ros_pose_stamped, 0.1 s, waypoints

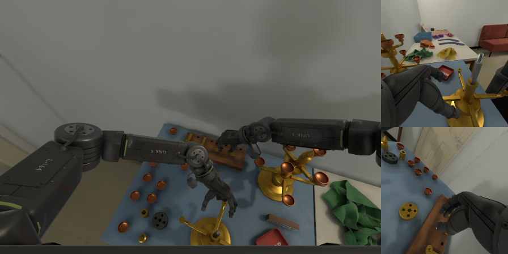R 469 -141 152, 0 0 -100, 35 94 0, 18, tips 13 24 104, 20 54 105, 5 54 105, -9 34 56, -18 33 50. L 239 -85 180, -59 11 -80, 15 99 3, 73, tips 13 4 104, 20 -82 105, 5 -82 105, -8 -34 55, -18 -33 50. Base. Head 0 54. Camera 127 -2 790, 58 0 -81, 0 -100 0
right_pose: {position: {x: 0.4687, y: -0.1408, z: 0.1523}, orientation: {x: -0.176, y: -0.984, z: 0.002, w: 0.000}}
right_gripper: {position: 0.0179}
right_thumb: {thumb_x: 0.0125, thumb_y: 0.0240, thumb_z: 0.1045}
right_index: {index_x: 0.0199, index_y: 0.0545, index_z: 0.1053}
right_middle: {middle_x: 0.0054, middle_y: 0.0545, middle_z: 0.1053}
right_ring: {ring_x: -0.0086, ring_y: 0.0342, ring_z: 0.0555}
right_little: {little_x: -0.0177, little_y: 0.0329, little_z: 0.0496}
left_pose: {position: {x: 0.2393, y: -0.0854, z: 0.1802}, orientation: {x: -0.068, y: -0.946, z: -0.037, w: 0.314}}
left_gripper: {position: 0.0730}
left_thumb: {thumb_x: 0.0126, thumb_y: 0.0035, thumb_z: 0.1045}
left_index: {index_x: 0.0200, index_y: -0.0818, index_z: 0.1054}
left_middle: {middle_x: 0.0055, middle_y: -0.0825, middle_z: 0.1053}
left_ring: {ring_x: -0.0081, ring_y: -0.0340, ring_z: 0.0551}
left_little: {little_x: -0.0182, little_y: -0.0325, little_z: 0.0500}
base: {forward: 0.0000, left: 0.0000, turn_left: 0.000}
head: {pan: 0.001, tilt: 0.950}

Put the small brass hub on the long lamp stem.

right_pose: {position: {x: 0.5026, y: -0.1804, z: 0.1814}, orientation: {x: -0.172, y: -0.985, z: 0.000, w: 0.001}}
right_gripper: {position: 0.0170}
right_thumb: {thumb_x: 0.0117, thumb_y: 0.0247, thumb_z: 0.1045}
right_index: {index_x: 0.0198, index_y: 0.0545, index_z: 0.1053}
right_middle: {middle_x: 0.0064, middle_y: 0.0543, middle_z: 0.1053}
right_ring: {ring_x: -0.0086, ring_y: 0.0342, ring_z: 0.0546}
right_little: {little_x: -0.0182, little_y: 0.0330, little_z: 0.0488}
left_pose: {position: {x: 0.3237, y: -0.0856, z: 0.1405}, orientation: {x: 0.123, y: -0.955, z: 0.029, w: 0.269}}
left_gripper: {position: 0.0757}
left_thumb: {thumb_x: 0.0127, thumb_y: 0.0051, thumb_z: 0.1044}
left_index: {index_x: 0.0200, index_y: -0.0832, index_z: 0.1054}
left_middle: {middle_x: 0.0054, middle_y: -0.0841, middle_z: 0.1052}
left_ring: {ring_x: -0.0081, ring_y: -0.0337, ring_z: 0.0543}
left_little: {little_x: -0.0181, little_y: -0.0325, little_z: 0.0500}
base: {forward: 0.0000, left: -0.0001, turn_left: 0.000}
head: {pan: 0.017, tilt: 0.946}
